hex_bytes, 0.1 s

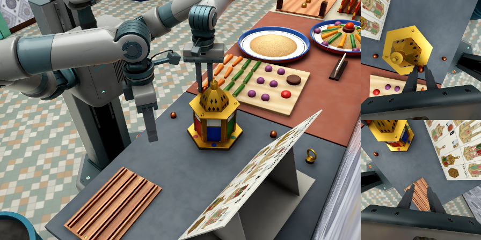R -122 553 577, 0 100 0, 23 0 -97, 42. L 35 643 869, 0 100 1, -99 0 17, 22. Base. Camera 794, -5 67 74, 100 8 0

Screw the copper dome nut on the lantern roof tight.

800800800800800800AB28007F98028037E957FB6C800800800
